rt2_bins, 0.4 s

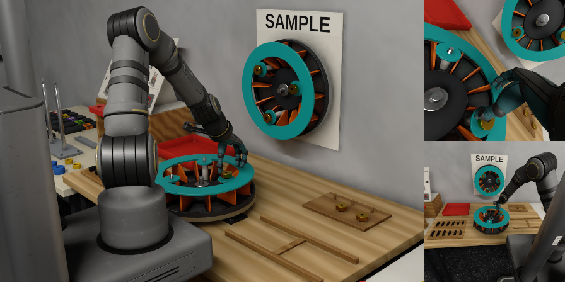R 482 199 913, 0 0 -100, 99 14 0, 59, tips 17 -1 104, 18 70 105, 3 71 105. Base. Camera -383 -813 1430, 59 74 -31, 77 -63 -4

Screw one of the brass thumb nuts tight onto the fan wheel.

0 128 110 128 128 128 128 102 129 133 128 128 128 128 128 128 128 128 128 128
